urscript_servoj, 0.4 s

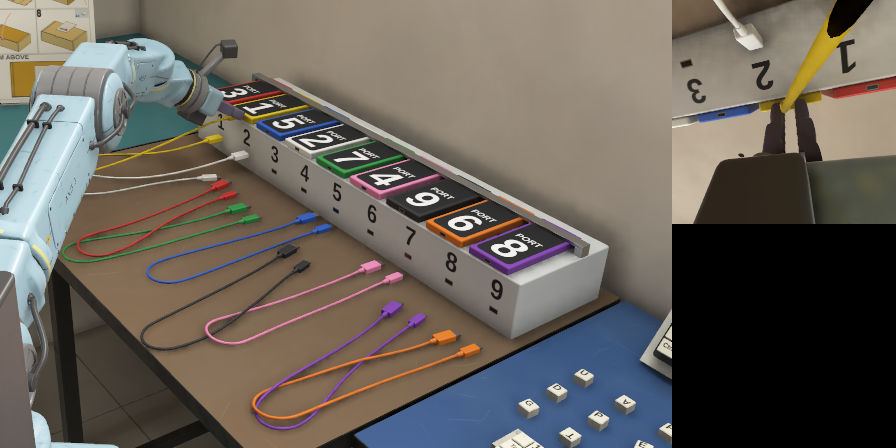R joints 2 72 -1 35 -75 53 -110, 879 -159 101, 53 -66 -53, 78 62 1, 11. Torso joints 459. Base. Camera -580 -296 679, 88 -3 -47, 0 -100 6
servoj([0.0420, 1.2527, -0.0172, 0.6195, -1.3125, 0.9324, -1.9205])
rq_move(216)
set_torso([0.459])
set_base([0.000, 0.000, 0.0000])

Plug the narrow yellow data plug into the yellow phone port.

servoj([0.0354, 1.2602, -0.0286, 0.6005, -1.3114, 0.9651, -1.9384])
rq_move(254)
set_base([0.000, 0.000, -0.0031])
